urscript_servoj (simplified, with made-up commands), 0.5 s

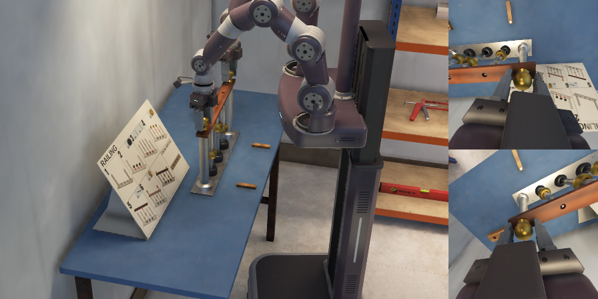R joints 17 0 30 123 0 28 -168, 316 -265 268, 0 0 -100, 48 88 0, 46. L joints -17 13 28 101 0 37 167, 407 84 267, 0 0 -100, 50 87 0, 46. Torso joints 791. Base. Camera 374 2028 1415, -2 -84 -54, -100 1 1
right: servoj([0.2899, -0.0056, 0.5198, 2.1382, 0.0059, 0.4880, -2.9327])
right: rq_move(130)
left: servoj([-0.2910, 0.2342, 0.4864, 1.7682, 0.0056, 0.6469, 2.9097])
left: rq_move(130)
set_torso([0.791])
set_base([0.000, 0.000, 0.0000])

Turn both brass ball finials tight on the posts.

right: servoj([0.2928, -0.0053, 0.5188, 2.1381, 0.0069, 0.4889, -2.4743])
right: rq_move(255)
left: servoj([-0.2932, 0.2364, 0.4854, 1.7642, 0.0070, 0.6529, 2.4479])
left: rq_move(255)
set_base([0.000, 0.000, 0.0001])
